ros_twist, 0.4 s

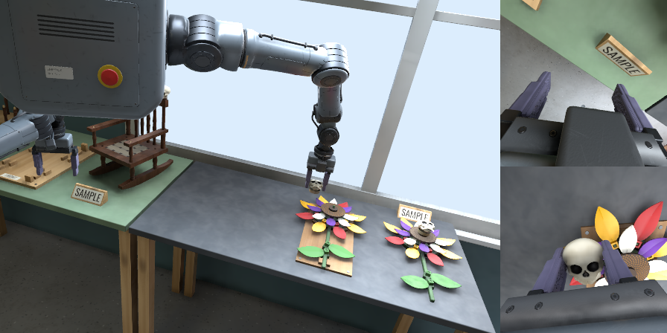R 244 -713 94, 0 0 -100, -33 -94 0, 52. L 250 169 123, 0 0 -100, 0 -100 0, 94. Base. Camera -874 -181 739, 87 -21 -45, -17 -98 13

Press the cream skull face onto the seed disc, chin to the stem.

right_twist: {linear: {x: -0.181, y: -0.087, z: 0.034}, angular: {x: 0.00, y: 0.00, z: -0.21}}
right_gripper: {position: 0.040}
left_twist: {linear: {x: 0.000, y: 0.000, z: 0.000}, angular: {x: 0.00, y: 0.00, z: 0.00}}
left_gripper: {position: 0.094}
cmd_vel: {linear: {x: 0.000, y: 0.000}, angular: {z: 0.000}}
